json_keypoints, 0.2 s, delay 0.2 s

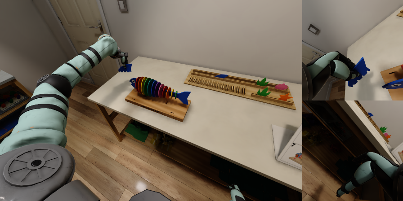R 321 -159 675, 0 0 -100, 100 0 0, 81, tips 13 -11 103, 18 88 105, 3 89 106. L 642 539 963, 6 2 -100, -92 -39 -6, 1, tips 13 -31 105, 18 -45 105, 4 -45 105. Base. Head 30 37. Camera 159 45 1324, 57 40 -72, 49 -87 -9
{"right": {"points": [321.5, -159.6, 795.1, 270.9, -159.3, 675.2, 371.5, -159.4, 675.0], "thumb": [12.7, -10.7, 103.2], "index": [17.9, 88.1, 104.6], "middle": [3.0, 89.2, 105.7]}, "left": {"points": [634.6, 536.0, 1082.8, 631.9, 534.7, 962.4, 651.1, 542.7, 963.7], "thumb": [12.9, -31.4, 104.7], "index": [18.0, -44.8, 105.5], "middle": [3.6, -45.0, 105.2]}, "base": [0.0, 0.0, 0.000], "head": [0.523, 0.647]}

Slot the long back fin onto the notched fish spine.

{"right": {"points": [321.7, -159.5, 795.0, 271.1, -159.3, 675.1, 371.7, -159.4, 674.9], "thumb": [12.6, -10.6, 102.7], "index": [17.9, 89.1, 104.5], "middle": [3.1, 88.5, 105.6]}, "left": {"points": [618.9, 451.2, 1112.6, 616.6, 449.4, 992.2, 636.2, 452.9, 993.4], "thumb": [13.5, -35.8, 103.5], "index": [17.7, -41.8, 105.0], "middle": [3.7, -44.2, 104.5]}, "base": [0.1, 0.0, 0.000]}
